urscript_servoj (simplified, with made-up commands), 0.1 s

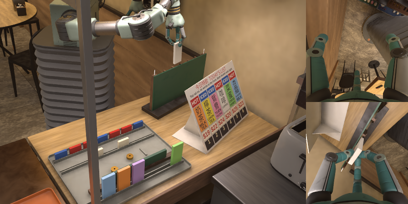R joints 101 21 -79 91 -139 132 61, 544 -89 338, 18 -6 -98, -74 64 -18, 10, tips 0 -17 147, 8 7 145, -9 8 145. L joints -25 130 34 142 -86 76 -44, 299 262 288, 0 0 -100, 0 -100 0, 142, tips 0 82 147, 71 -41 147, -71 -41 147. Torso joints 457. Base. Camera 525 -1626 974, -5 84 -54, 100 9 5
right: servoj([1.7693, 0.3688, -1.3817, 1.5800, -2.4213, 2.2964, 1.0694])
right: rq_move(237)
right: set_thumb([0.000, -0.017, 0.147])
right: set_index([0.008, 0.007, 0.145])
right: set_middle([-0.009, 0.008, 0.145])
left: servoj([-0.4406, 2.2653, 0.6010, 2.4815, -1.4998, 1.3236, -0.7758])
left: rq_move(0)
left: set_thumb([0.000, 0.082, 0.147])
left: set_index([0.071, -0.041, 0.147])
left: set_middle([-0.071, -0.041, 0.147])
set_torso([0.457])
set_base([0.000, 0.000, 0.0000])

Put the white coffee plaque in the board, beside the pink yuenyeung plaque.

right: servoj([1.7350, 0.3862, -1.3697, 1.6228, -2.4339, 2.2785, 1.1033])
right: rq_move(255)
right: set_thumb([0.000, -0.011, 0.145])
right: set_index([0.006, 0.003, 0.144])
right: set_middle([-0.007, 0.004, 0.144])
set_base([0.000, 0.000, 0.0001])
